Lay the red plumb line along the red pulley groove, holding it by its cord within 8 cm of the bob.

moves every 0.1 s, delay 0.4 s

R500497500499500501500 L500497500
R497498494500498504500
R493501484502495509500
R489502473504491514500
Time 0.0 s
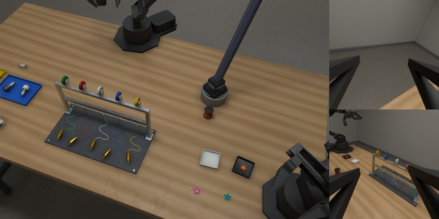C553 R450648468521519404405483476066 L558646299420525446442485580066

R487503465506488518500
R488503461507487520500 L500497500499500501500
R489502460507486521500
R489502459506486521500
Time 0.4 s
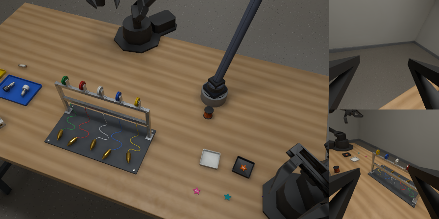C553 R449649465523523405407477472066 L558646299420525446442485580066

R489501459506486521500
R490501458506486522500
R491500458505486522500
R491500459505485522500
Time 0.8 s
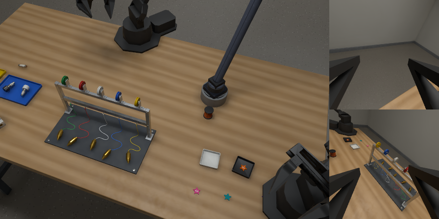C553 R446651453530536412419461456066 L558646299420525446442485580066

R490499460505485522500
R490499460505485522500
R490499460505485522500
R491499460505485522500
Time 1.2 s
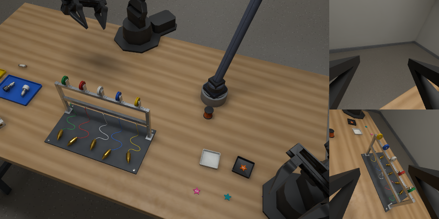C553 R443652441534549420437448442066 L558646299420525446442485580066

R492500461505485522500
R493500462505485522500
R493501463505485522500
R493502464505484522500
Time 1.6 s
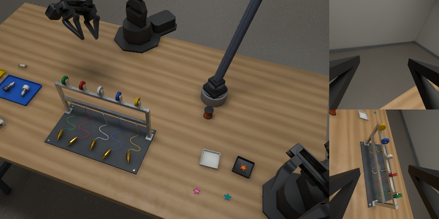C553 R440653429533562429460441429066 L558646299420525446442485580066

R493502465505484522500
R493502466505484522500
R493503467505485522500
R493504467505485522500
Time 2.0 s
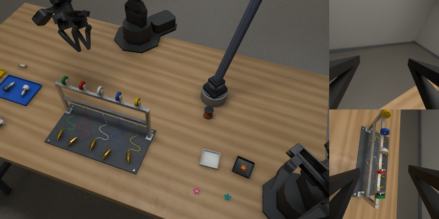C553 R437655418528574439486440421066 L558646299420525446442485580066

R494505467505485521500
R493511461506485520500
R490518451507486518500
R488529444508486517500
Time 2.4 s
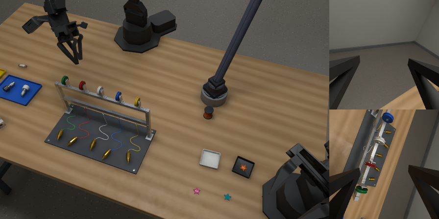C553 R435658408519583448512446417066 L558646299420525446442485580066

R487539443509485517500
R489547449510485518500
R491553458511485518494
R494553469511487514500
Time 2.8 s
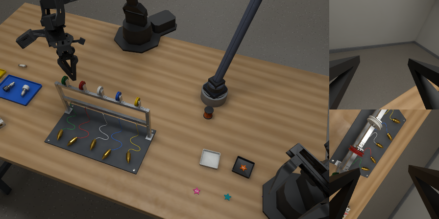C553 R432664395509590458535457417066 L558646299420525446442485580066

R496551480511490508492
R498547490512494502500
R500545498512497498494
R503546504513499496500
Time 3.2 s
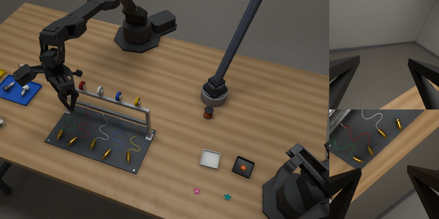C553 R428681381498595470554476419060 L558646299420525446442485580066

R506548509513500495496
R506545511512500495500
R506538511510500496500
R504527509508500497500
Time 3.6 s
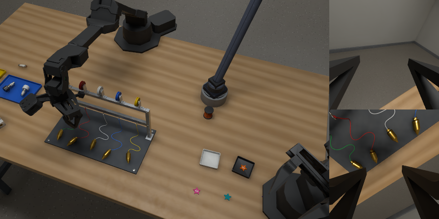C553 R428698380500599485558488419049 L558646299420525446442485580066

R503514506
hold
hold
R501497500500500500485
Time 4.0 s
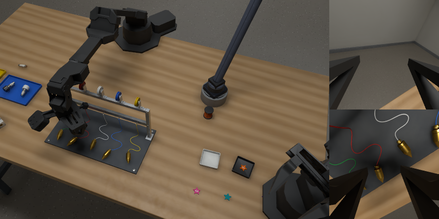C553 R429712383504600497557495418045 L558646299420525446442485580066

R500498499498503500500
R499500498497506501475
R499506499497508501500
R499508500497507501500
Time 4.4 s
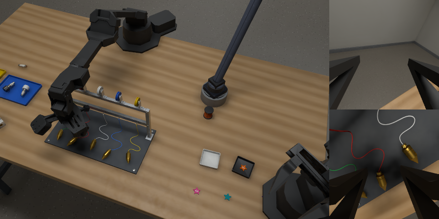C553 R429714384505600499557496418040 L558646299420525446442485580066

R499507500497505501500
R499505499
R499502499497501501500
R499504499
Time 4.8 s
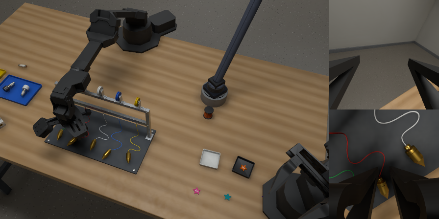C553 R429722385505600501552498414015 L558646299420525446442485580066

R499505499
hold
hold
R499505499499500500486
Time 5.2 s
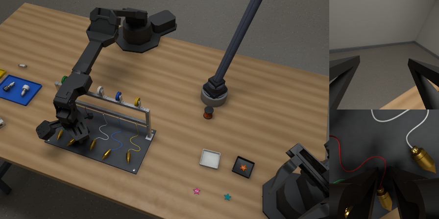C553 R430725385505600500550497414015 L558646299420525446442485580066

hold
hold
hold
hold
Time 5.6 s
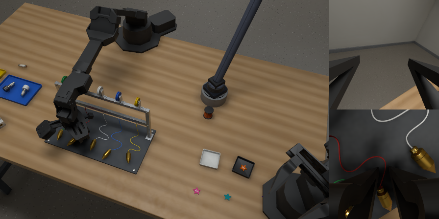C553 R430725385505600499550496414011 L558646299420525446442485580066

hold
hold
R493492497499500501500
R486479494497499502500
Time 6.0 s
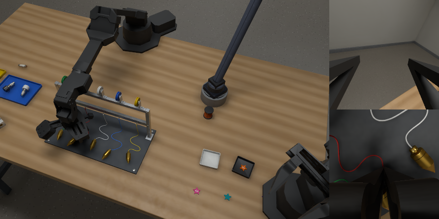C553 R430725385505600498550496414000 L558646299420525446442485580066

R480468489495499503500
R476457485491499505500
R475447482486499506500
R475438480483500507500
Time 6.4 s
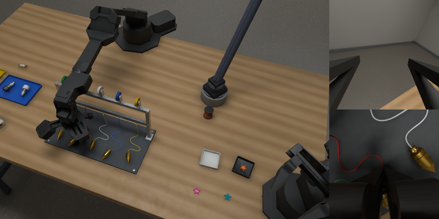C553 R429724385505600499551496414000 L558646299420525446442485580066

R479431483482500507500
R485422488483500506500
R492413493483500506500
R498404497483501506500
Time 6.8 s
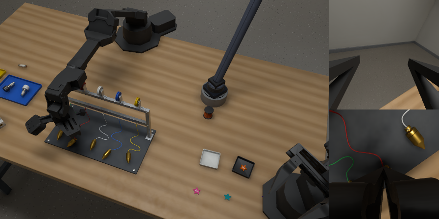C553 R423715381501600491552492415000 L558646299420525446442485580066

R503405501483502505500
R506411505484505503500
R508420509483509500500
R508428511481514498500
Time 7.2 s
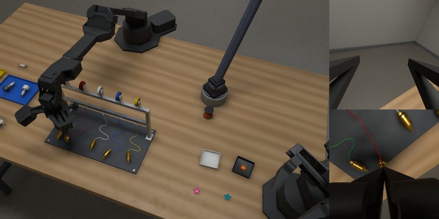C553 R420702379497598480552485416000 L558646299420525446442485580066

R508432514479517497500
R507435517478518496500
R507437520479518496500
R509439521479518496500
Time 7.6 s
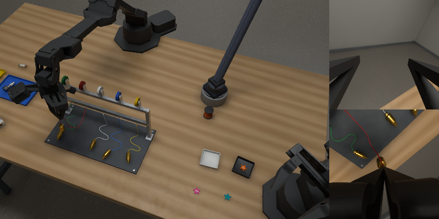C553 R421686380495595470545475414000 L558646299420525446442485580066

R511442521479518496500
R513445522479517496500
R515449522480515497500
R516452522480513498500
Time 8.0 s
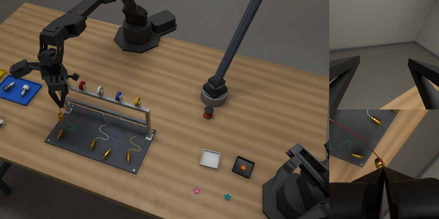C553 R423675384492589456525459412000 L558646299420525446442485580066

R515456524481512500500
R513459525481510501500
R512463525483509501500
R511466524484508502500
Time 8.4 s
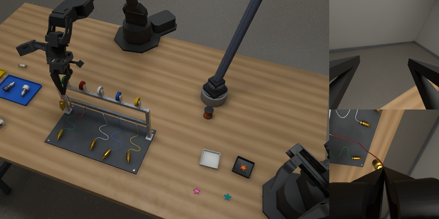C553 R427667390488582444507444417000 L558646299420525446442485580066

R509471518487505502500
R507474512
hold
hold
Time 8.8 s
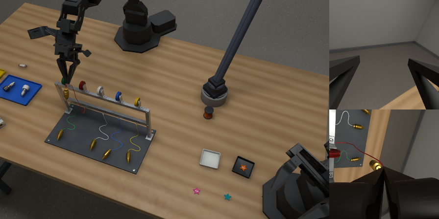C553 R430661396481574435497433426000 L558646299420525446442485580066

hold
hold
hold
hold
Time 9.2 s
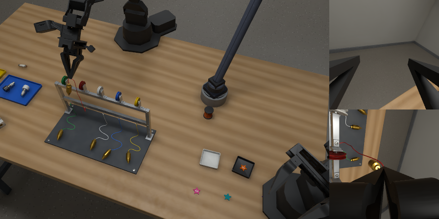C553 R431660398480571432496430428000 L558646299420525446442485580066

hold
hold
hold
R501470508
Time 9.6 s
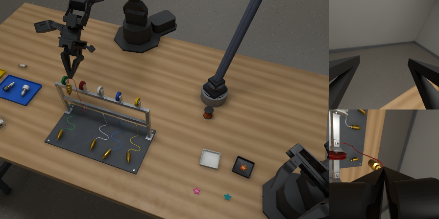C553 R431660398480571432496430428000 L558646299420525446442485580066

R500463512495500502500
R500463517496500502500 L500496500
R500465520496500502500
R503469523
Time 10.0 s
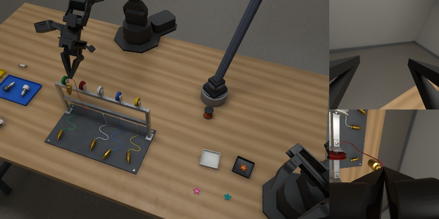C553 R431660398480571432496430428000 L558646299420525446442485580066

R505473524
R508477525495500501500
R509478525494501501500
R510480525
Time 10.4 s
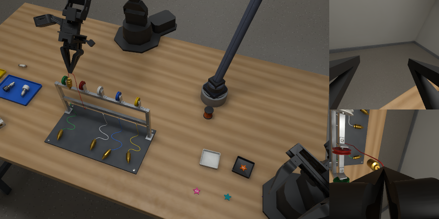C553 R431656402479571433496431428000 L558646299420525446442485580066

R510483527493501501500
R512490532493500501500
R513499537493500501500
R512509538493500501500
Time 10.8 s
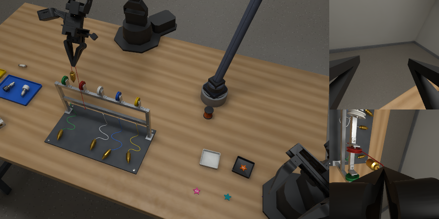C553 R433657408479572434495431427000 L558646299420525446442485580066

R510518535
R507525528
R504532519494500502500
R499539508495500502500
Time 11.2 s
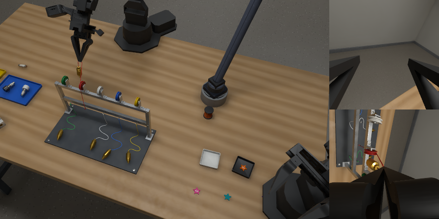C553 R436661417480571432495430428000 L558646299420525446442485580066

R495544497497501502500
R489539484497501502500
R485535472497501501500
R485524469496500501500
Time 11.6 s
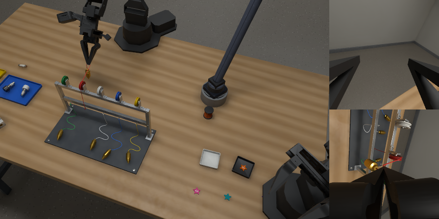C553 R438674423479569431495429430000 L558646299420525446442485580066

R487514471496500501500
R490503477
hold
hold
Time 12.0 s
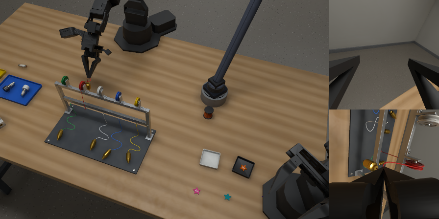C553 R435686418478567429496427432000 L558646299420525446442485580066

hold
hold
hold
hold
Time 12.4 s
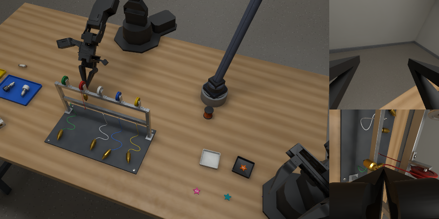C553 R433689413478566429496426433000 L558646299420525446442485580066

hold
hold
hold
hold
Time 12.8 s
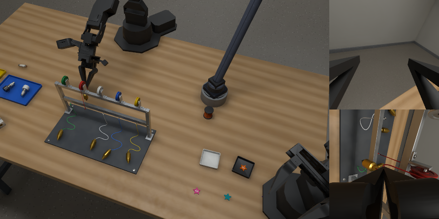C553 R433689413478566429496426433000 L558646299420525446442485580066

hold
R504496495
R511499494498500500511
R512500494
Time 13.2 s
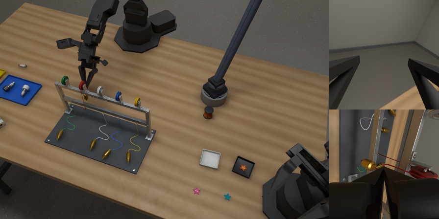C553 R433689413478566429496426433000 L558646299420525446442485580066

R510501496
R505500498
hold
R502499499500499500500
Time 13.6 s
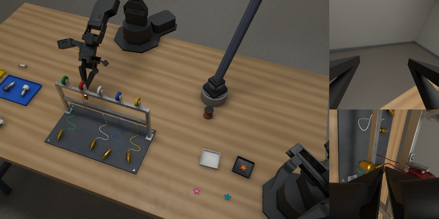C553 R435689412478566428495425434011 L558646299420525446442485580066

hold
R501499499
hold
hold
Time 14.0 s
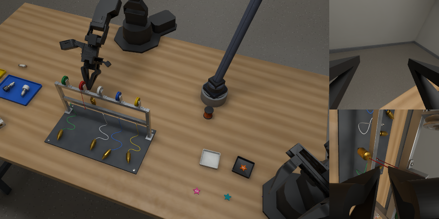C553 R436689412478566428495425434011 L558646299420525446442485580066

hold
R503491506499500501500
R506484514498500501500
R508479519497500501500
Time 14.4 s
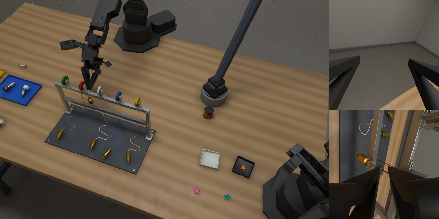C553 R436689412478566428495425433011 L558646299420525446442485580066

R508471521495500501521
R509468525
R511465530496500501540
R514459536497500501533
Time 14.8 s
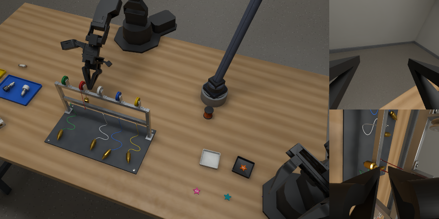C553 R437689415478567429495426432011 L558646299420525446442485580066

R516456540497499501534
R515458537
R512466531
R508476520
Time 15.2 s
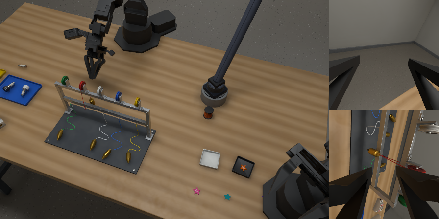C553 R440682423478566428495426433041 L558646299420525446442485580066

R505484511
hold
hold
R502491503
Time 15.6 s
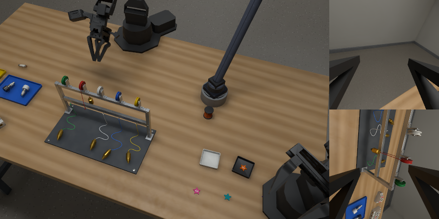C553 R443673432478566428495425434066 L558646299420525446442485580066

hold
hold
hold
hold
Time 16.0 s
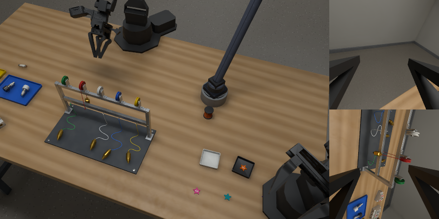C553 R444673433478566428495425434066 L558646299420525446442485580066

hold
hold
hold
hold
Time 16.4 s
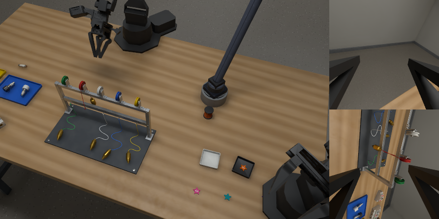C553 R444672433478566428495425434066 L558646299420525446442485580066

hold
hold
hold
hold
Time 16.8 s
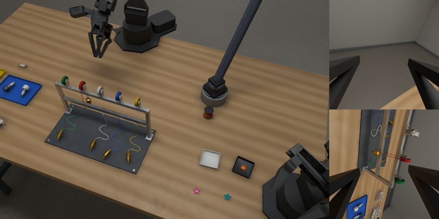C553 R444672433478566428495425434066 L558646299420525446442485580066

hold
hold
hold
hold
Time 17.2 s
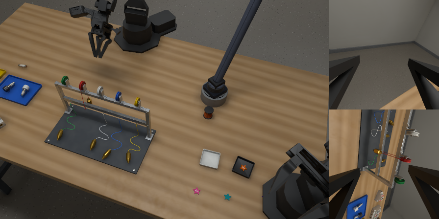C553 R444673433478566428495425434066 L558646299420525446442485580066

hold
hold
hold
hold
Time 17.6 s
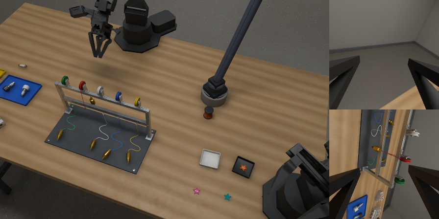C553 R444673433478566428495425434066 L558646299420525446442485580066

hold
hold
hold
hold
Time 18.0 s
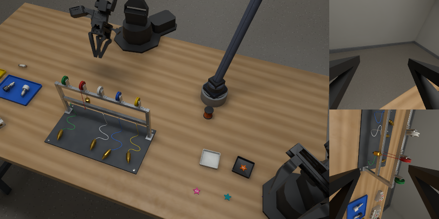C553 R444673433478566428495425434066 L558646299420525446442485580066

hold
hold
hold
hold
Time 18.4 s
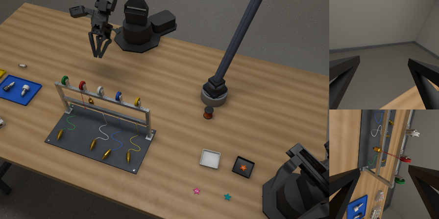C553 R444673433479566428495425434066 L558646299420525446442485580066

hold
hold
hold
hold
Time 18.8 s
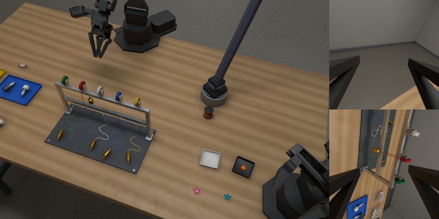C553 R444673433479566428495425434066 L558646299420525446442485580066

hold
hold
hold
hold
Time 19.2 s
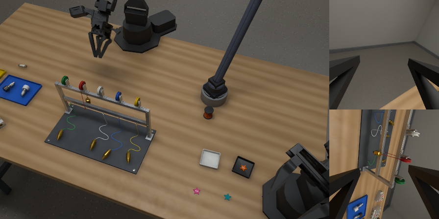C553 R444673433479566428495425434066 L558646299420525446442485580066

hold
hold
hold
hold
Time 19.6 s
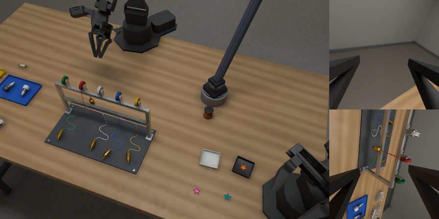C553 R444673433479566428495425434066 L558646299420525446442485580066

hold
hold
hold
hold
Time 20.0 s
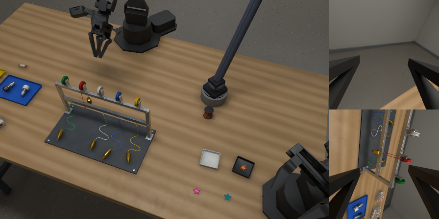C553 R444673433479566428495425434066 L558646299420525446442485580066

hold
hold
hold
hold
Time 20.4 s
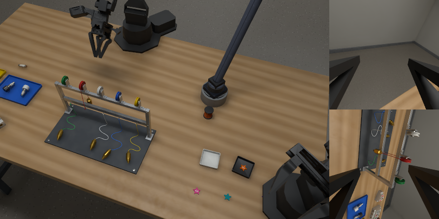C553 R444673433479566428495425434066 L558646299420525446442485580066

hold
hold
hold
hold
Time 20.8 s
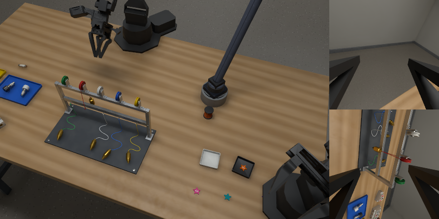C553 R444673433479566428495425434066 L558646299420525446442485580066

hold
hold
hold
hold
